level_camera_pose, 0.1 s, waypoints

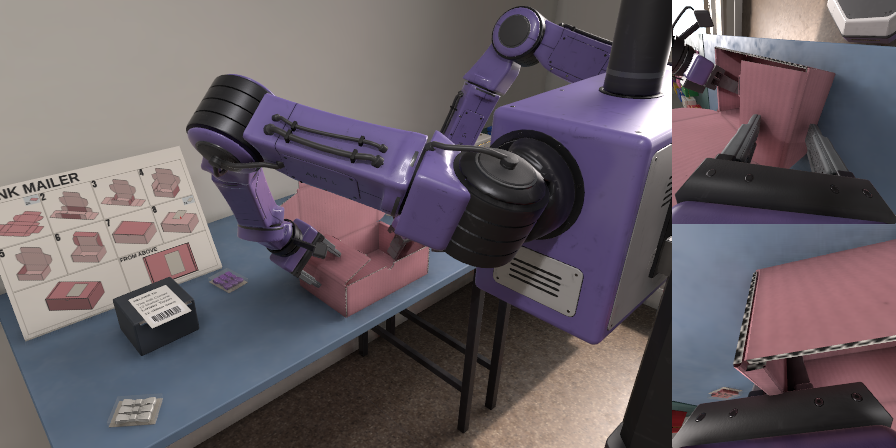R 126 627 1071, -30 88 37, -77 0 -63, 13. L -43 567 911, 49 74 46, -57 67 -47, 64. Base. Camera 650, -1 46 89, 100 3 0
R531657518470588537423500437013 L489642478549574546443567453064 B500500500

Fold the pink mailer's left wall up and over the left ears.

R531657518468587539423500437004 L489646483496585552428534439064
